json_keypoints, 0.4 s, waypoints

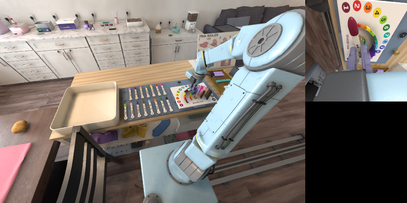R 430 -177 145, 0 1 -100, 96 28 0, 11. Camera 14 169 608, 61 -12 -78, -20 -98 0
{"arm": {"points": [430.6, -178.0, 265.1, 415.4, -181.6, 145.2, 444.8, -172.9, 145.1]}}

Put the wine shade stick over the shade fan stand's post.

{"arm": {"points": [428.3, -183.2, 264.0, 418.1, -186.6, 144.1, 437.0, -180.3, 143.9]}}
